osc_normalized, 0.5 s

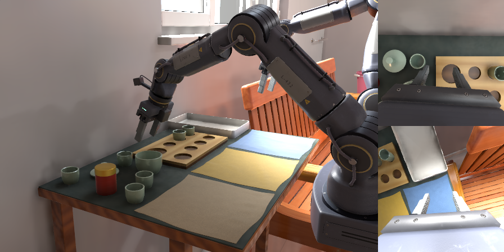R 437 -309 183, 25 -6 -97, -25 -97 -1, 58. L 676 133 82, 42 -3 -91, -8 -100 0, 60. Base. Camera 30 1024 411, 47 -84 -27, -87 -49 0

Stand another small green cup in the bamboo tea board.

[0.000, 0.002, 0.000, 0.000, 0.000, 0.000, -0.05, 0.061, 0.394, -0.016, -0.007, 0.011, 0.038, -0.10, 0.000, 0.000, 0.000]
